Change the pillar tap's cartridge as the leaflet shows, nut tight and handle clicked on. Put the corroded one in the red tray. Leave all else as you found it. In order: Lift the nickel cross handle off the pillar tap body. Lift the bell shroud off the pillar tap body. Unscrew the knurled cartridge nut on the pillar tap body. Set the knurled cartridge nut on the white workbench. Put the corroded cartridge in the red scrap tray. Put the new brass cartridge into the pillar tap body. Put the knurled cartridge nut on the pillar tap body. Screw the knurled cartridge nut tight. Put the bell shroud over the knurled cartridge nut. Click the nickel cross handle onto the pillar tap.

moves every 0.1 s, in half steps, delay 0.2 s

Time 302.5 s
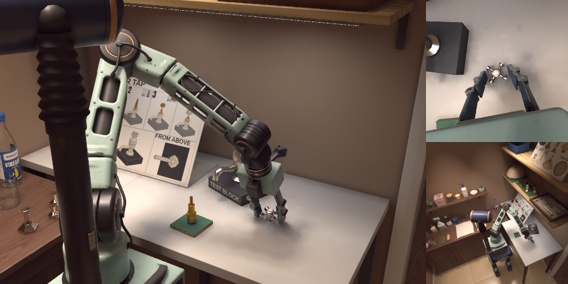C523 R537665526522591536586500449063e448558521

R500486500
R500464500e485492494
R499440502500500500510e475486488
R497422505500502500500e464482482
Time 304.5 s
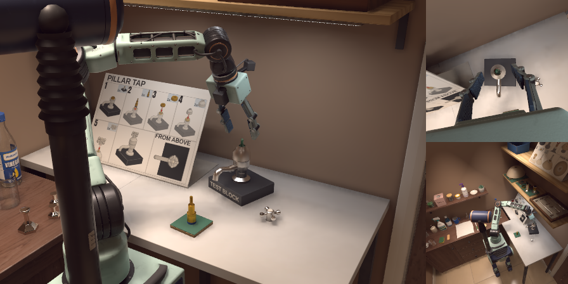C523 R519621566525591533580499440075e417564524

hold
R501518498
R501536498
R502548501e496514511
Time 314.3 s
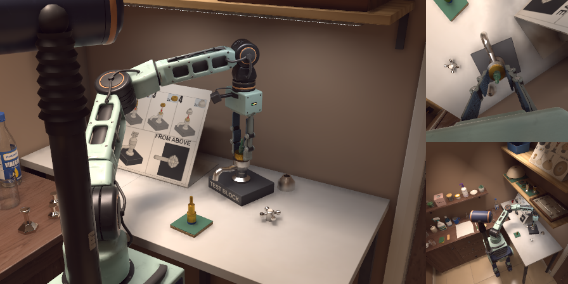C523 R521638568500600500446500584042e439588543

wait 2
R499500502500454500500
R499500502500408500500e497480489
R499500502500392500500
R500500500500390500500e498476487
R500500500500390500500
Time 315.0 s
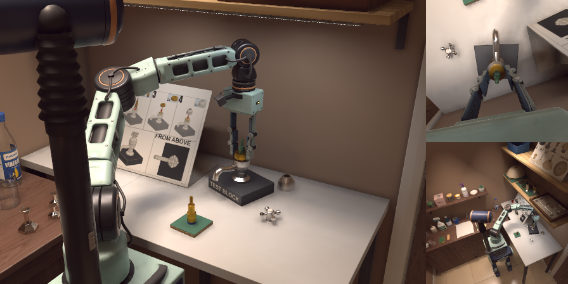C523 R521638568500600500415500553042e439585542

R500500500500392500500e499474486
R500500500500392500500
R500500500500392500500e502474485
R500500500500392500500
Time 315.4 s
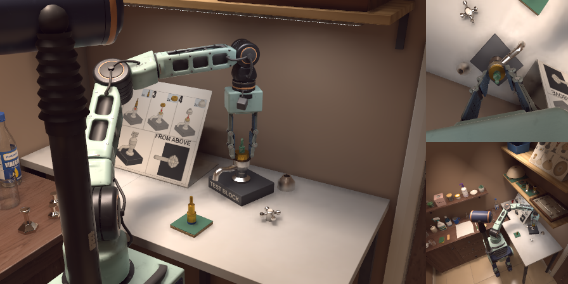C523 R520638568500600500404500474042e439580539

R502500501500394500500
R502500501500394500500e506474481
R502500501500394500500
R502500501500394500500e507474479
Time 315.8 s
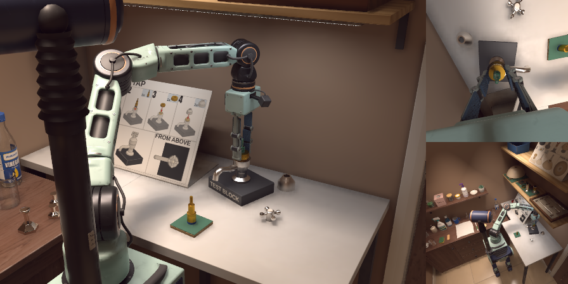C523 R520638568500600500454500411042e440573534

R502500501500394500500
R502500501500392500500e510474478
R502500501500392500500
R502500501500392500500
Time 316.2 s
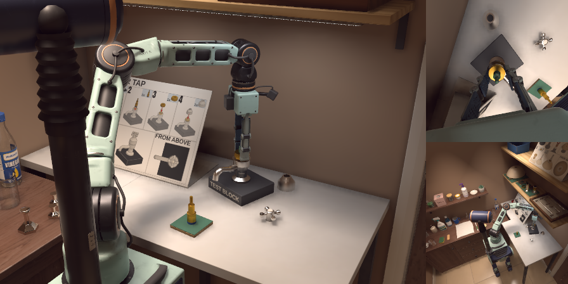C523 R520638568500600500533500406042e442567530

R502500501500394500500e512478479
R502500501500394500500
R502500501500392500500
R502500501500392500500e515482477
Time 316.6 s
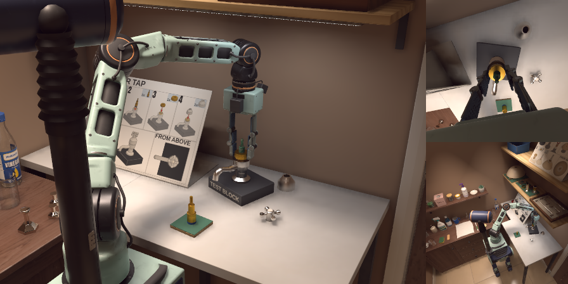C523 R520638568500600500592500460042e445562525

R502500501500392500500
R502500501501392498500
R502500501501392498500
R502502501500392500500e515486481
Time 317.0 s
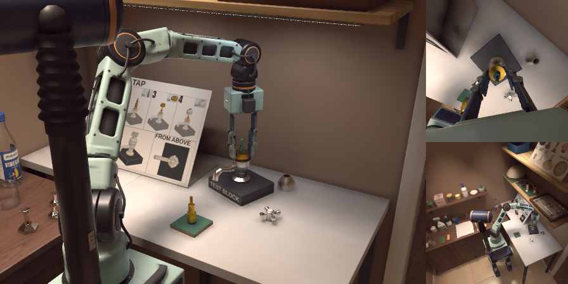C523 R520638568500600500592500540042e448557520

R502500501500398500500
R502500501500424500500
R502498501500454500500
R502498501500480500500
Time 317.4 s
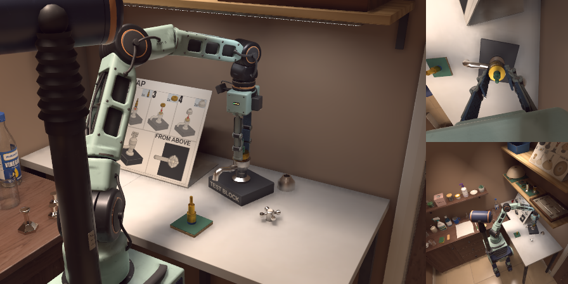C523 R520638568500600500538501593042e452554515

hold
hold
R502498501500500500511
hold
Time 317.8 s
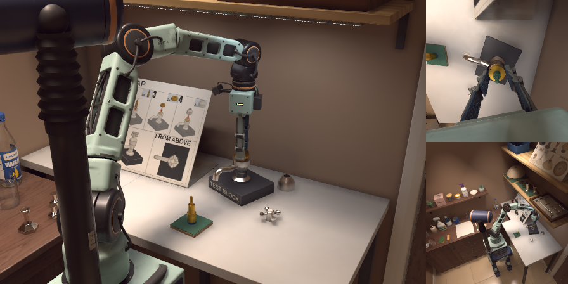C523 R520638568500600500524500597042e453553514

hold
hold
R498502499500508500500
R498502499500546500500
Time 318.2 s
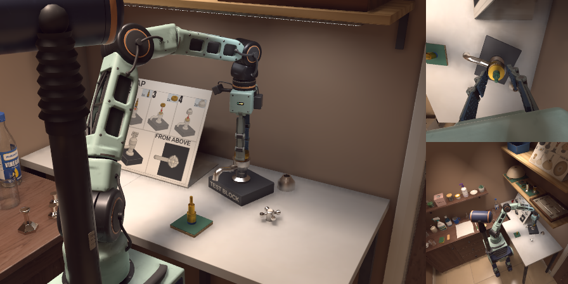C523 R521637568500600500524500597053e453553514

R500500500500588500500e483512518
R499500502502606501500
R499500502500608500500
R501500498500606500500e482518524
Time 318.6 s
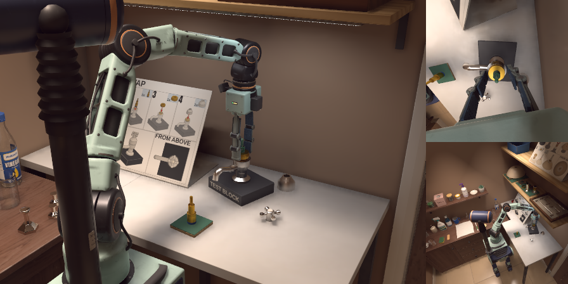C523 R521638568500600500564500577053e452554516

R500500500500606500500
R500500500500608500500
R500500500500606500500e484522525
R500502500500606500500
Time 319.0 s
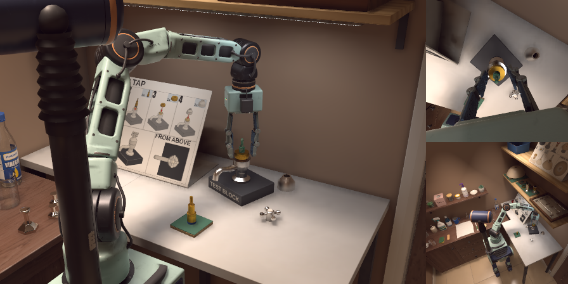C523 R521637568500600500600500505053e447558521

R500502500502608501500
R500500500502604501500e486524524
R500500500499608502500
R499500502499606502500
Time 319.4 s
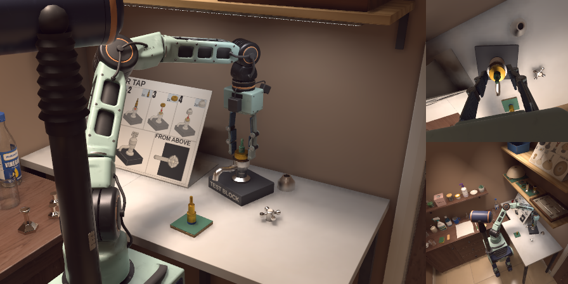C523 R521638568500600500572500431053e444562525

R501500498500606500500e490526522
R498500499500608500500
R499502502500606500500e490530522
R500500500502608501500
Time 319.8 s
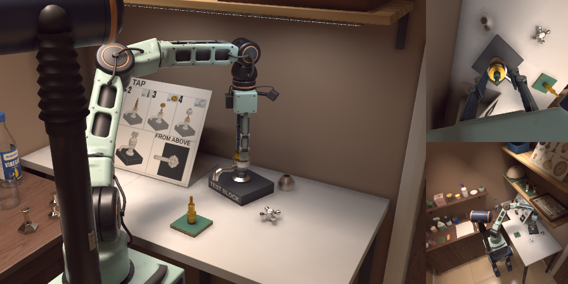C523 R521637568500600500499500400053e441568531

R500500500502608501500e494528519
R501500498500608500500
R500502500500608500500e495532520
R500500500500608500500
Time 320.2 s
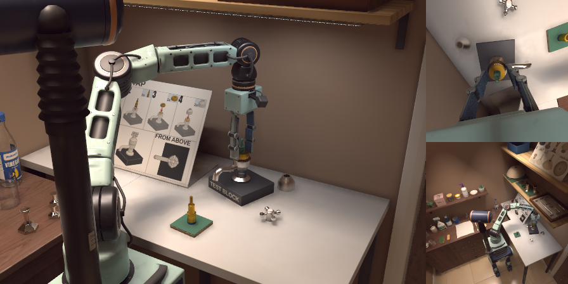C523 R521637568500600500426500433053e440574535

R500500500500608500500
R500500500500608500500e500528516
R500502500502606501500
R500502500502608501500e503528515
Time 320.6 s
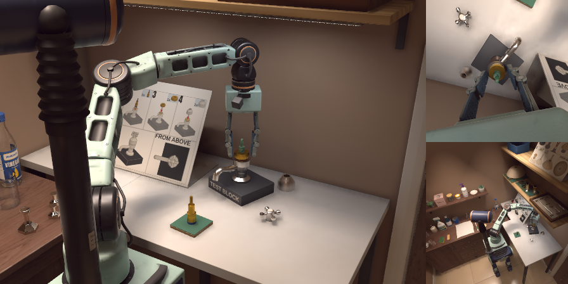C523 R520637568500600500400500508053e439580539

R501500498500600500500
R500502500499576502500
R500500500500544500500
R501500498500520500500
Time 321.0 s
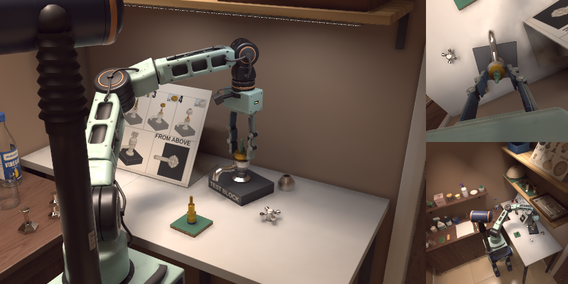C523 R520638568500600500434500575053e439586542

hold
R500500500
R500500500500500500460
R500500500500500500460
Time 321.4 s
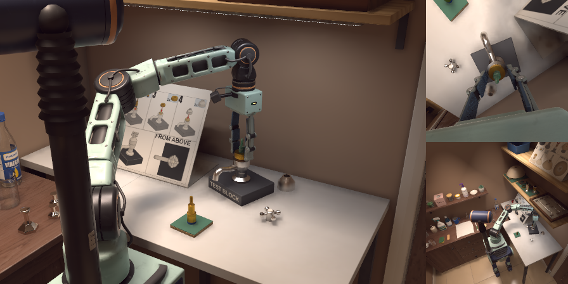C523 R521638568500600500446500584053e439587542

R500500500500500500460
R500500500500500500460
R499500502500500500490
R499500502500500500490
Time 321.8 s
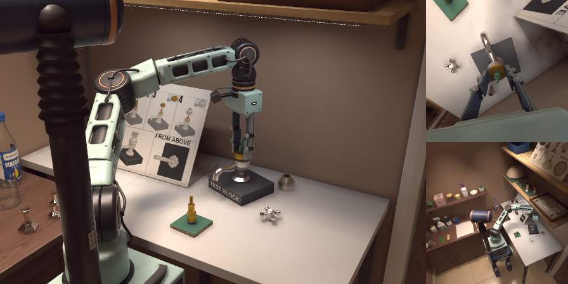C523 R521638568500600500446500584042e439587542

R499500502500492500490
R499500502500454500500e501496498
R500500500500414500500
R500500500500396500500e500478488
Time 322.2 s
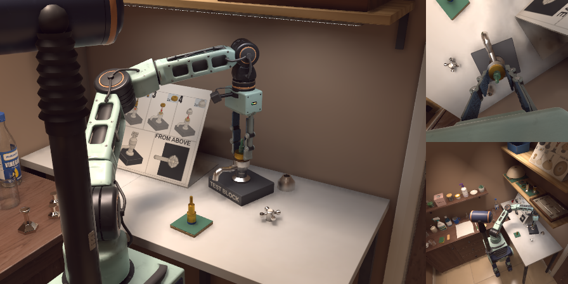C523 R521638568500600500440500580042e439587542

R500500500500392500500
R500500500500392500500e498476487
R500500500500394500500
R500500500500392500500
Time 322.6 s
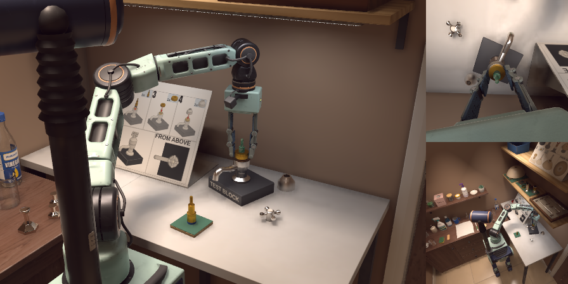C523 R521638568500600500401500514042e439582540

R500500500500394500500e502476485
R500500500500392500500
R502500501500392500500
R502500501500394500500e505474482
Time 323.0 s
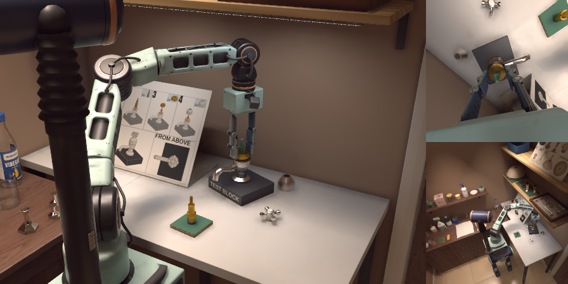C523 R520638568500600500422500437042e439577537

R502500501500394500500
R502500501500392500500e506474481
R502500501500394500500
R502500501500394500500
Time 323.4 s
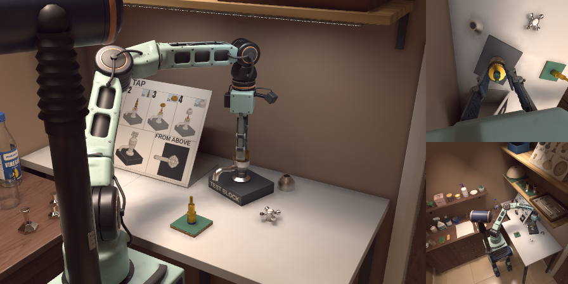C523 R520638568500600500494500400042e441570532

R502500501500394500500e510476478
R502500501501392498500
R502500501501392498500
R502500501500390500500e514480478
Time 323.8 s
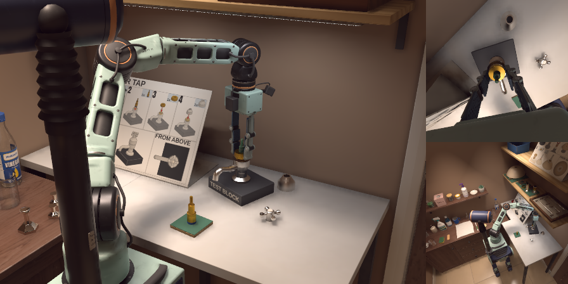C523 R520638568500600500568500426042e443564528

R502500501500394500500
R501500503500394500500
R501500503501392498500
R501500503501392498500e514484478
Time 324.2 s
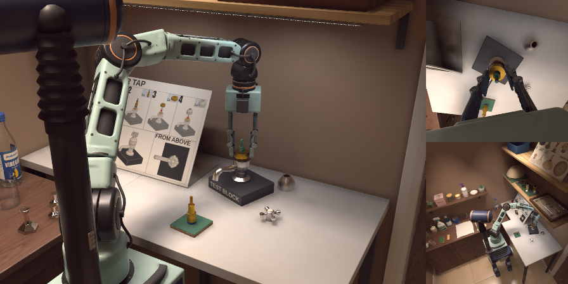C523 R520637568500600500600500499042e446559523

R502502501500394500500
R502502501500394500500
R502502501502398501500
R502500501502426501500e507490488
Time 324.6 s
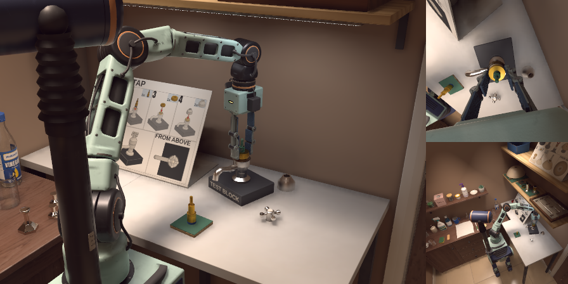C523 R520637568500600499568501574042e450556518

R502498501501458498500
R499498502501480498500
hold
hold
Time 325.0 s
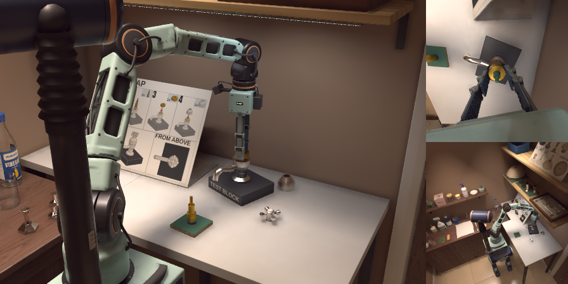C523 R520637568500600500525500597042e452554515

R502498501500500500511
hold
hold
R498502499
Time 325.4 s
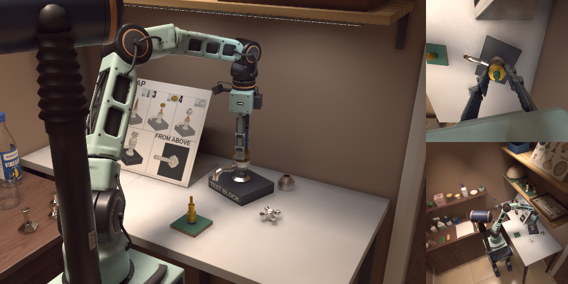C523 R521637568500600499524500597046e452554515

R498502499502508501500
R500500500502546501500
R500500500500586500500
R500500500500604500500
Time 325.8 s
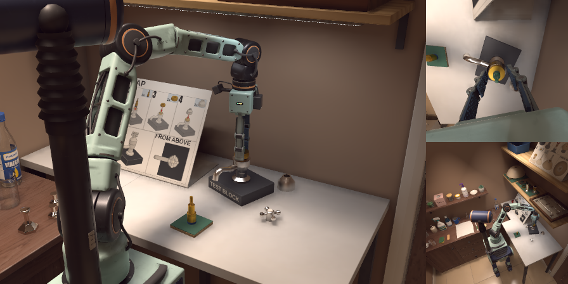C523 R520637568500600500531500595053e452553515

R500500500500608500500e482518524
R500500500500608500500
R499502502499606502500
R500500500499608502500
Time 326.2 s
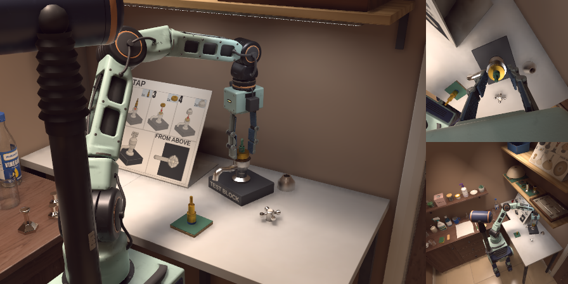C523 R521637568500600500589500546053e449556518

R500500500500608500500e481522526
R498500499500608500500
R498502499500606500500
R503502499500608500500e486526524
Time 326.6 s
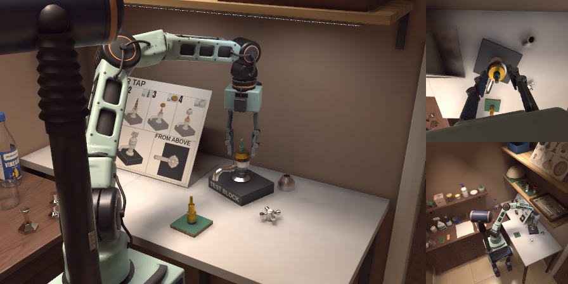C523 R520637568500600500594500466053e445560523

R500500500502608501500
R499500502502606501500e489528524
R500500500500604500500
R499502502500606500500
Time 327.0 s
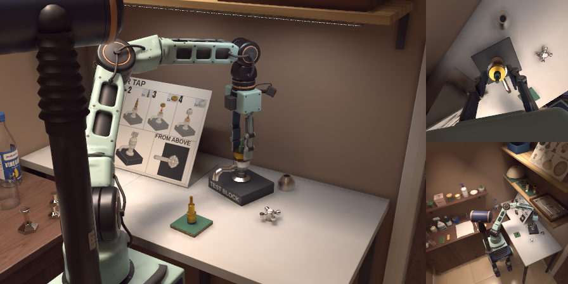C523 R520637568500600500539500408053e442565528

R500500500500606500500e494528522
R501500498501610503500
R502502501502606501500e495530520
R501500498500608500500
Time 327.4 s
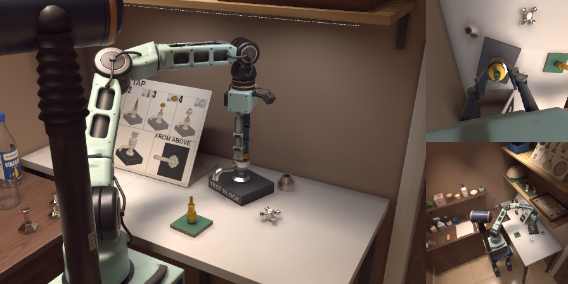C523 R520637568500600500459500409053e440572533

R497500501500606500500
R500500500500608500500e496528519
R500500500500608500500
R500502500500606500500e503526515
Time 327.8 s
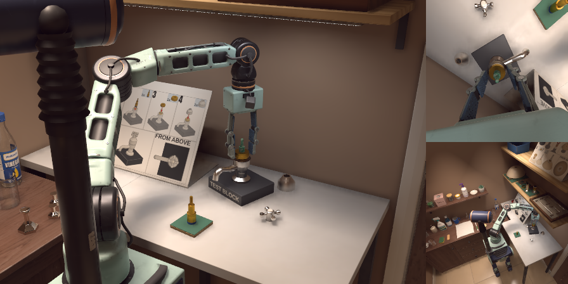C523 R520637568500600500405500468053e439577537

R500500500502608501500
R500500500502608501500e504528514
R501500498500602500500
R500502500500572500500
